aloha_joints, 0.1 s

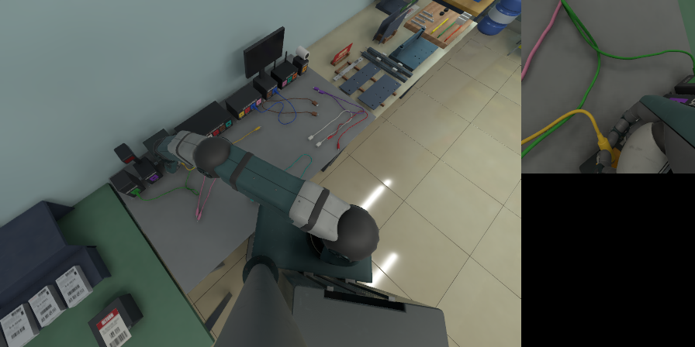R joints -69 81 52 30 -89, 337 617 31, 64 -1 -77, -68 46 -57, 1, tips 18 35 107, 18 57 108, 6 45 62. Torso joints 778. Base. Head 9 69. Camera -5 181 903, 36 5 -93, 15 -99 0
[-1.198, 1.414, 0.916, 0.521, -1.558, 0.01, 0.018, 0.035, 0.107, 0.018, 0.057, 0.108, 0.006, 0.045, 0.062, 0.778, 0.000, 0.000, 0.000, 0.149, 1.200]

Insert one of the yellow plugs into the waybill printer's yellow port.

[-1.198, 1.419, 0.904, 0.528, -1.558, 0.00, 0.020, 0.052, 0.097, 0.022, 0.041, 0.098, 0.006, 0.044, 0.063, 0.778, 0.000, 0.000, 0.000, 0.149, 1.200]
